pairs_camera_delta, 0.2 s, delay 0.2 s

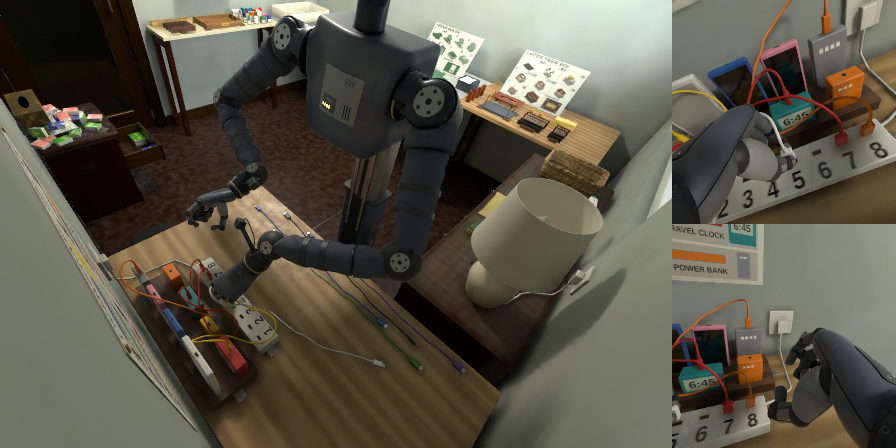R -379 18 914, -28 96 9, -87 -21 -44, 18, tips 17 24 106, 17 70 107, 6 43 74, -10 40 66, -21 39 59. L -308 183 875, -38 49 79, 67 -45 60, 0, tips 14 -38 125, 16 -56 126, 6 -45 63, -10 -43 55, -22 -42 50. Base. Camera 856, 12 -68 -72

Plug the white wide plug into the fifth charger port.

R: thumb thumb_x=+0 thumb_y=+0 thumb_z=+0 index index_x=+0 index_y=+0 index_z=+0 middle middle_x=+0 middle_y=+0 middle_z=-1 ring ring_x=+0 ring_y=+0 ring_z=+0 little little_x=+0 little_y=+0 little_z=+0 | L: position x=+0 y=+7 z=+6 rotation rx=+0.5 ry=-0.4 rz=+0.2 grip=+1 thumb thumb_x=+2 thumb_y=-13 thumb_z=-4 index index_x=+2 index_y=+12 index_z=-4 middle middle_x=+0 middle_y=+0 middle_z=+0 ring ring_x=+0 ring_y=+1 ring_z=+0 little little_x=+1 little_y=+0 little_z=+1 | base forward=+0 left=+0 turn_left=+0.0
